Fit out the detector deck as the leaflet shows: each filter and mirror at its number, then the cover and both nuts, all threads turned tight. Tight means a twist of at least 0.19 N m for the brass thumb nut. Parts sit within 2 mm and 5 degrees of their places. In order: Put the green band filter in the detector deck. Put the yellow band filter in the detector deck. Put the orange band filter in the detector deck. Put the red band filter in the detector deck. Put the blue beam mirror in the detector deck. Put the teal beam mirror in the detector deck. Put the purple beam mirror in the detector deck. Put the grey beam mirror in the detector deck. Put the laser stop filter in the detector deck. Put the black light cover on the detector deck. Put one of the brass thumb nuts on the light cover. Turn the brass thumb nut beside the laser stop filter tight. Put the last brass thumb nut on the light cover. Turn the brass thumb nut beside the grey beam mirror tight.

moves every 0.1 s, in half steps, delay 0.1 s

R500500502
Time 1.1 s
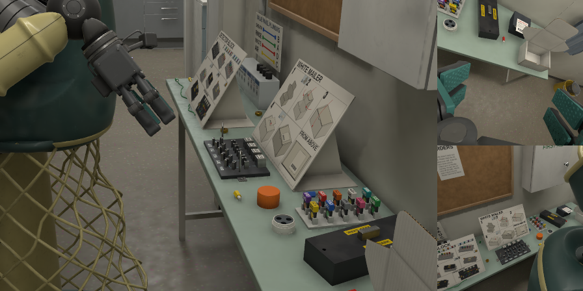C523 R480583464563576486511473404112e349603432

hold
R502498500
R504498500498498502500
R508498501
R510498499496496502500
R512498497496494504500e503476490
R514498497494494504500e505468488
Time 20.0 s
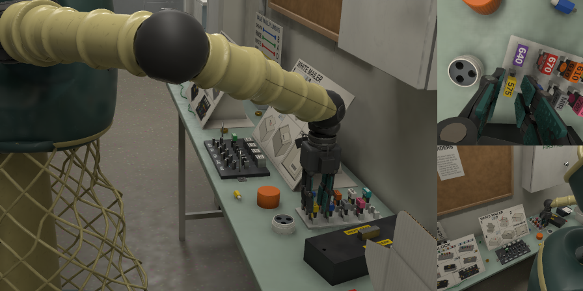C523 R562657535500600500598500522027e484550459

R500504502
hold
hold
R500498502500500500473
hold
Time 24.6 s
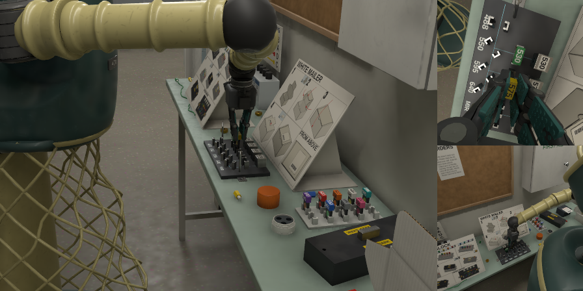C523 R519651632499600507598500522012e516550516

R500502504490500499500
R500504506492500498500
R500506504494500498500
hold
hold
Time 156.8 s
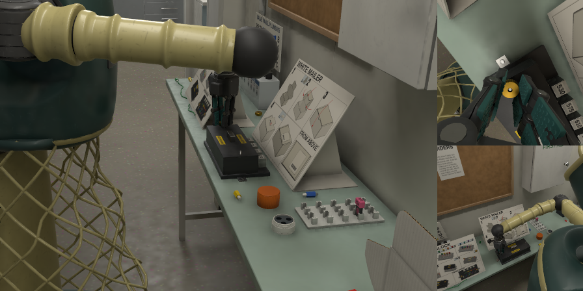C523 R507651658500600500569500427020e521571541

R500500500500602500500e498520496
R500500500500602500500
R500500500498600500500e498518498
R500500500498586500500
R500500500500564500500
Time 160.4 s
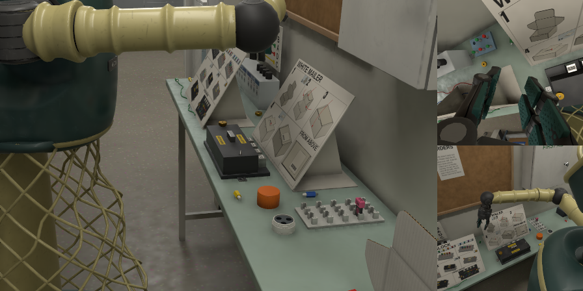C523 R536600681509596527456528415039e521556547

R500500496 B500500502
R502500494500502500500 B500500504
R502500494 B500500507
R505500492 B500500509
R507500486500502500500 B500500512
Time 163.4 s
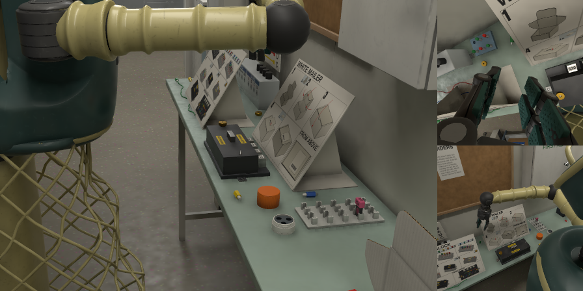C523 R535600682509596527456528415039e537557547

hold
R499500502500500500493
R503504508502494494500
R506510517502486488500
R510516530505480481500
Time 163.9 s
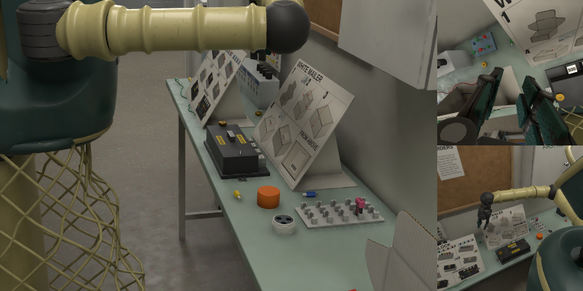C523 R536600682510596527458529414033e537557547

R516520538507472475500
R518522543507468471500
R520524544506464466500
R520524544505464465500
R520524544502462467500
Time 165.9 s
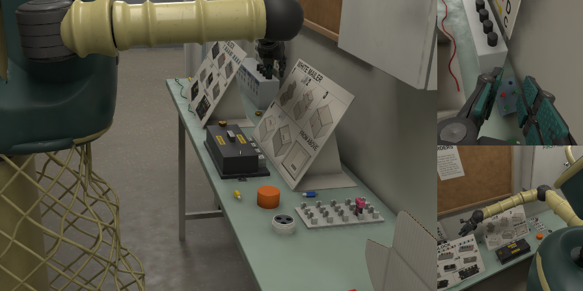C523 R553624722523574563595497469032e537555569

R476520536483456500500
R473516537484458503500
R476514534485464505500
R484510524489474507500
R489506517494484504500
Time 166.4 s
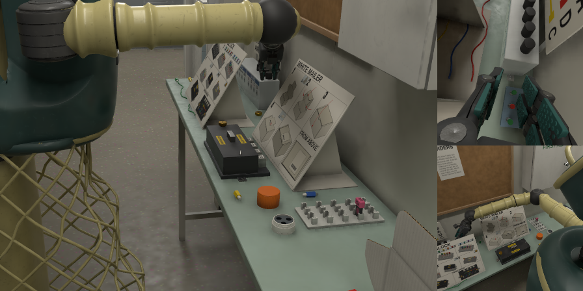C523 R546630733497583555599496512032e534562584

R495502509497492501500
hold
hold
R495528502
R490556505501502503500
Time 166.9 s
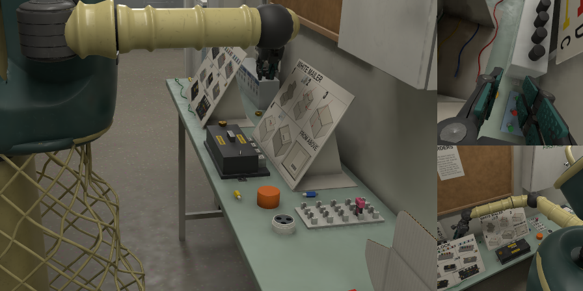C523 R545631734493584553598497518032e533565586

R485564505503504503500
R488558504504504501500
R486550503
R488544504502502501500
R491542501
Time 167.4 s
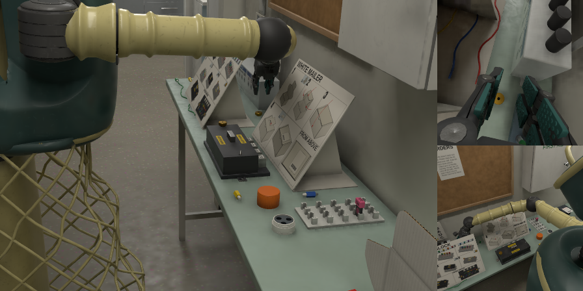C523 R542646736492583555599499516032e533573587

R494538498
R497530497
R497526497500498500500
R498524499
R498522499
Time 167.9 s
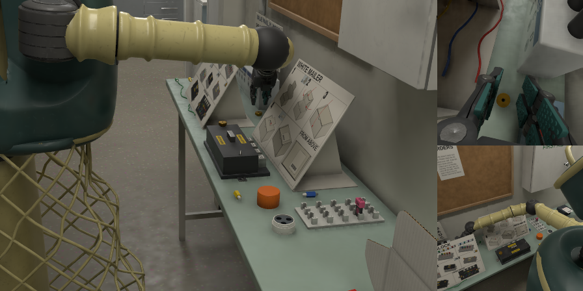C523 R541656735492583555599499516032e532579588

R498520499
R496518499
R496518499499500502500
R499516497
R501514498
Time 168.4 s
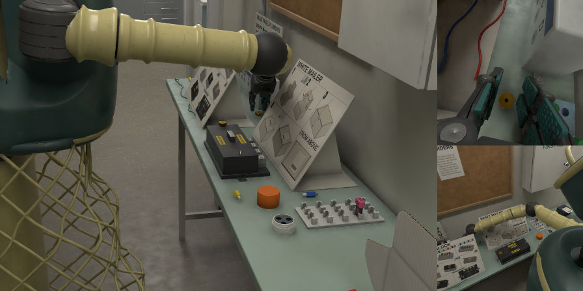C523 R540662735491583555599500516032e531583588

R502512501
R502512501
R502510501502500501500
R502506501
hold
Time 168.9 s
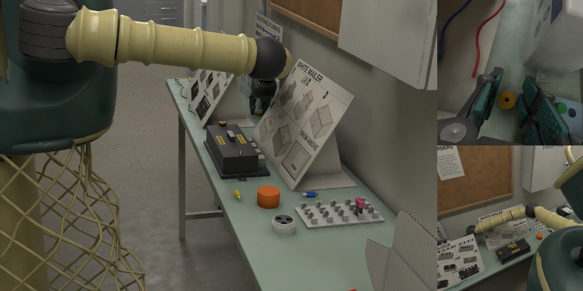C523 R541665735491583556599500516032e531585588

hold
R498500499500500500467
hold
hold
hold
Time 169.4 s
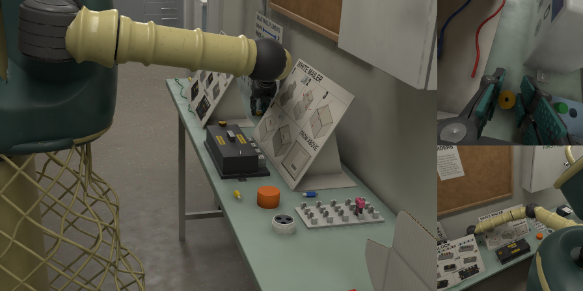C523 R541665735491582556599500516024e531585588

hold
hold
R500484500
R500466500
R500456500
R502454501
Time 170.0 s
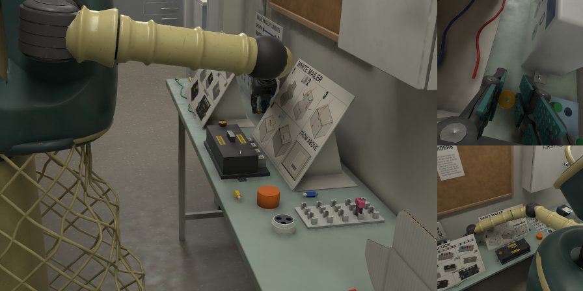C523 R541662735491582556599500516024e531583588

R504454500
R504456500499498502500
R505454498
R506456496
R508456497498500499500
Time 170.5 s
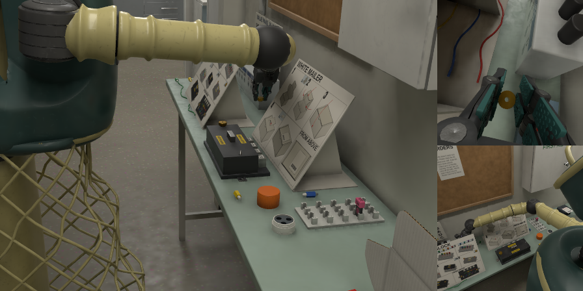C523 R542649735490583556599501516024e533576586

R508456497
R508454497
R506456496
R506456496
R503456497501498498500
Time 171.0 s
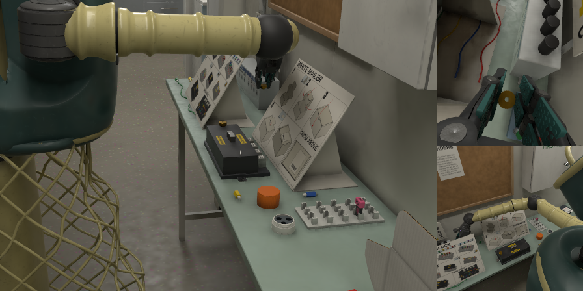C523 R544637734490583555599501516024e534569584

R502462488498494495500
R502468477495488492500
R506474457493476485500
R509484442491468477500
R509488431488462474500
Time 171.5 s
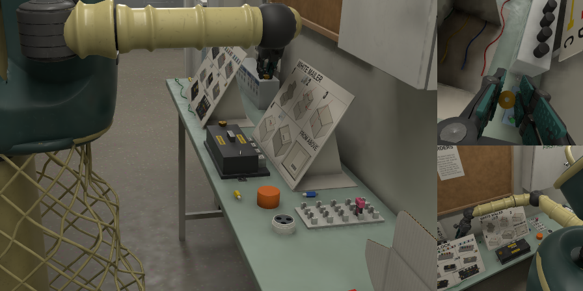C523 R545627726492586550595492530024e535560578

R507490426487458474500
R504490427484456475500
R502490426484456475500
R494492425485454477500
R489492427484454479500
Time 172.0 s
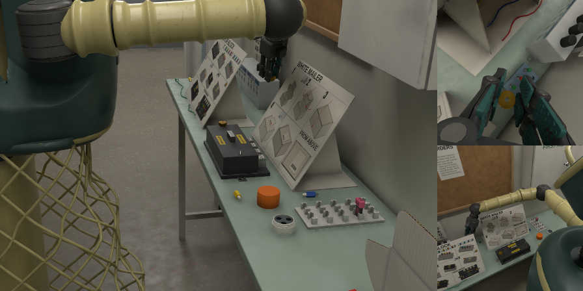C523 R546625708496592538575477562024e537553568

R483496425484454481500
R477500425483454483500
R473506424482452487500
R471508425481452488500
R473510424481452488500
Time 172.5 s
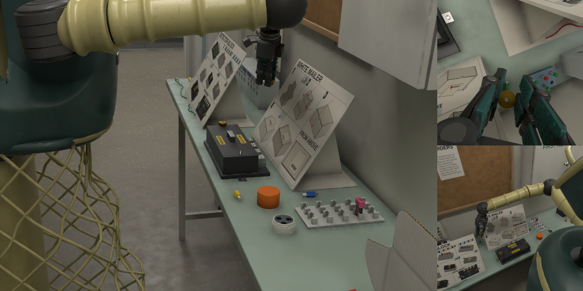C523 R541624688500597524537478590024e537545556

R476514422480452490500
R479514421481452495500
R481516420480450497500
R484518419479450499500
R484518419478452502500e498500471
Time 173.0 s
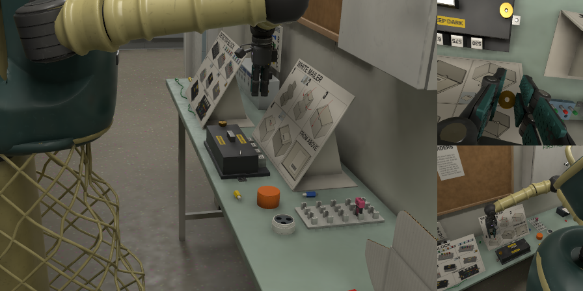C523 R534628664501600505486495599024e535540544

R483518421477454504500
R480518422476452506500
R480516422477452509500
R480518424477454510500
R480518424476454512500
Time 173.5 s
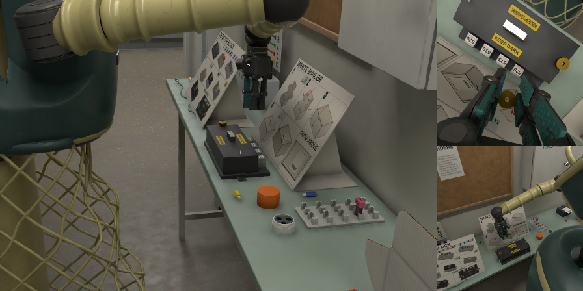C523 R529633642498599484444512582024e534539536

R482518423475454516500
R482518425476456519500
R482518425477458521500
R483516425476458523500e500512483
R483516427476460523500
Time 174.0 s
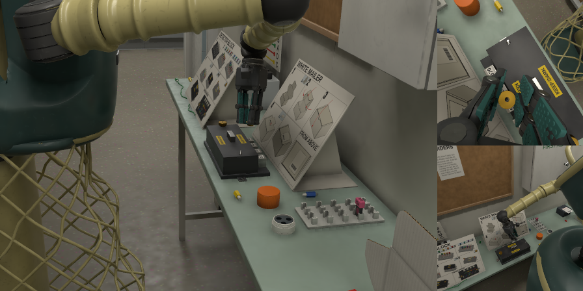C523 R525637623494593464416514552024e534539532

R484516434478464524500
R488516442481468523500
R490516458487476517500
R493514474491484512500
R497508486
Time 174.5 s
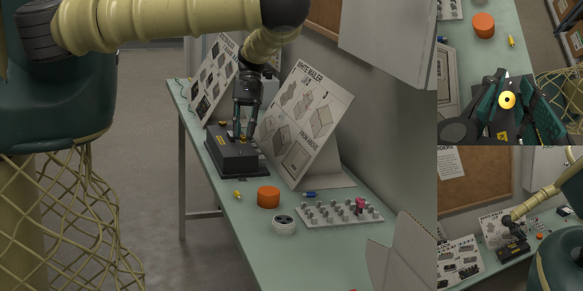C523 R521642606490584447402502521024e534542529

hold
hold
hold
R494504483
R489510468499500502500
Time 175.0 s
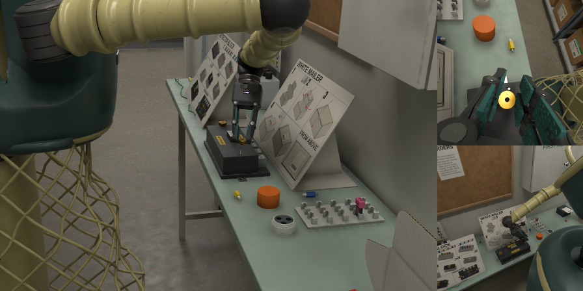C523 R520643603490583445402500518024e534542528

R491510473
R497506490
R499506502
R499506502
R500506500
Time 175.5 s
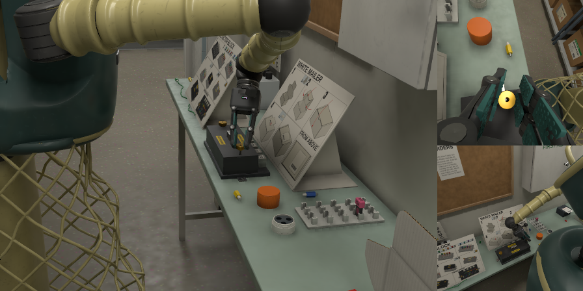C523 R519646600489582444402499518024e533543525

R500506500
hold
R499502502
hold
hold
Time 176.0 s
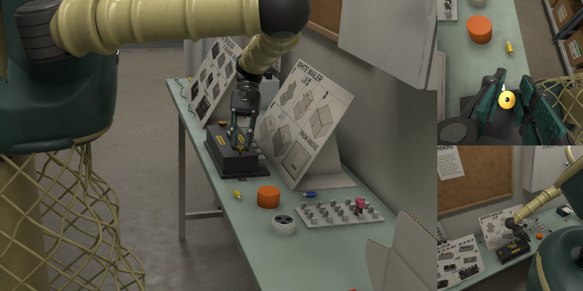C523 R519647600489582444402499518024e533544525

R500502500
R500506500
R499506502
R499504502500500500513
hold
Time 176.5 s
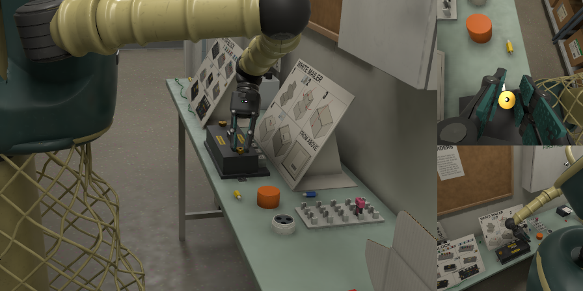C523 R519648600489582444402499518024e534545526

hold
hold
R500498500501500498500
R500498500510500497500
R500500500519500496500
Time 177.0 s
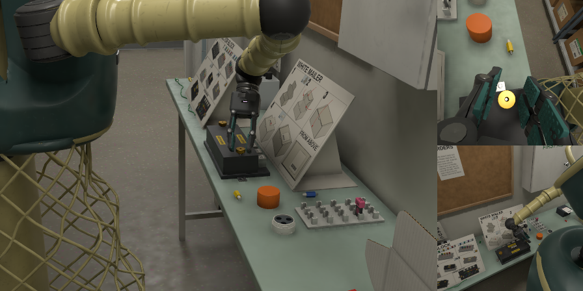C523 R519648600490584447402500518037e533545524

R500502500523500496500
R499502502523500496500e487510450
R499502502520500497500
R501502503520500497500
R499504504523500496500
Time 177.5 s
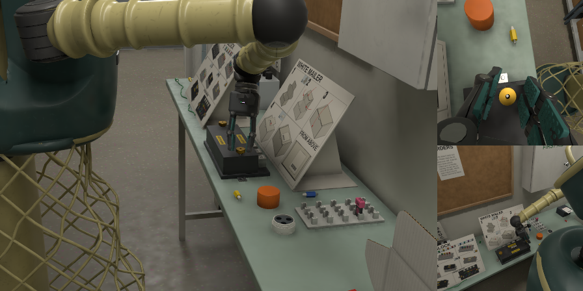C523 R519648600493593465402500518037e530546511

R499504502523500496500
R499504502523500496500
R500504504523500496500
R500502504523500496500
R501502503523500496500e477524448
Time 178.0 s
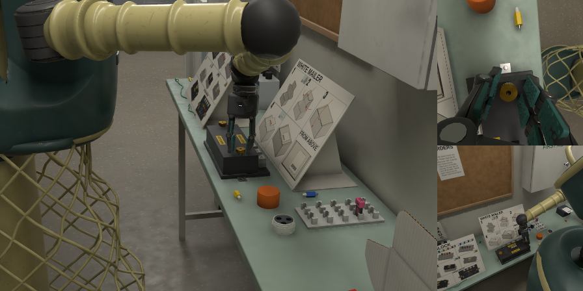C523 R519650601498599486402500518037e524549497

R499502502522500498500
R499502504520500497500
R499500504514502497500
R499500502
R500498500500500500500
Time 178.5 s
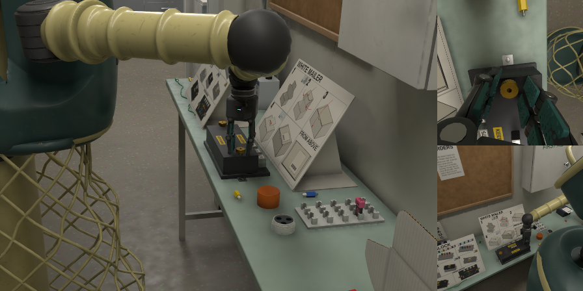C523 R519650602500600500402500519037e520553488

hold
hold
R499500502
R499500502500500500463
R499500502
R499500502
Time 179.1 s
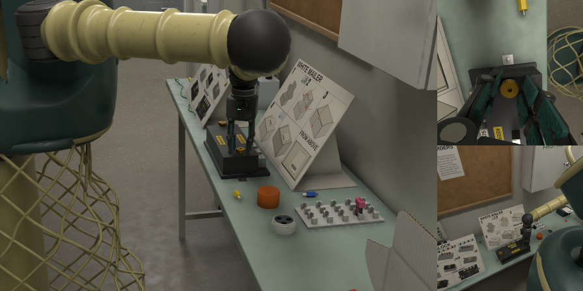C523 R519650602500600500402500518025e520553488

hold
hold
R497502501
R497504501500504500500
R497504501500524500500
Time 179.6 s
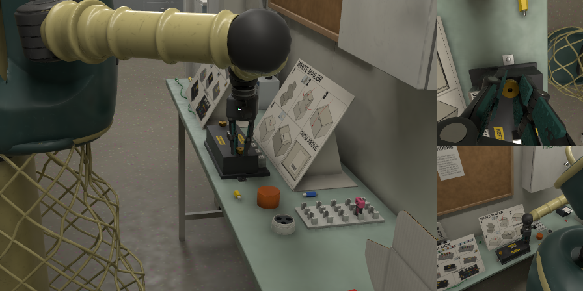C523 R520650602500600500402500520021e520553488

R499504502500548500500
R499504502499572502500e500516496
R497504501500592500500
R497504501500600500500e499518497
R497504501500602500500
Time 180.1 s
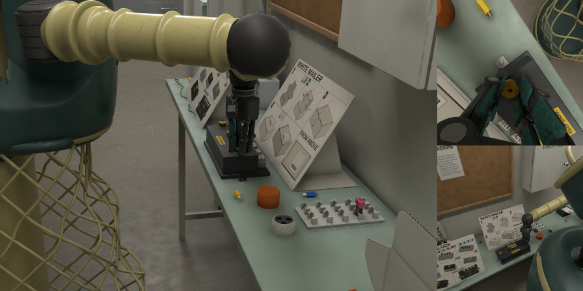C523 R520650602500600500431500573021e520555488

R497504501500604500500e498520495
R497504501500604500500
R497504501500602500500e498518495
R499504502500602500500
R499504502500602500500
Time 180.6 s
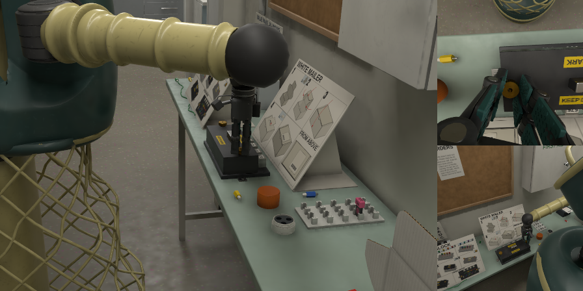C523 R520650602500600500531500595021e519559486

R497504501500604500500e498520495
R497504501500604500500
R497504501500602500500e497522497
R497504501500602500500
R499504502500602500500e498520499
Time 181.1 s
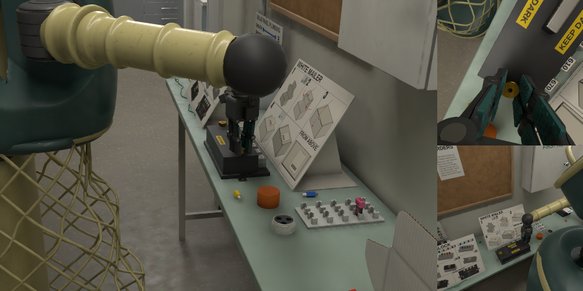C523 R520650602500600500596500528021e519564485

R499504502499604502500
R497504501500604500500e497520497
R497504501500602500500
R497504501500602500500e497520497
R497504501500604500500
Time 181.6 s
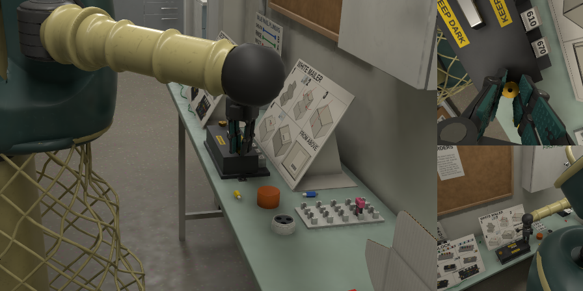C523 R520650602500600500577500436021e518568484

R497504501500604500500e496524499
R497504501500604500500
R497504501500602500500
R497504501500602500500e496522499
R497504501500602500500
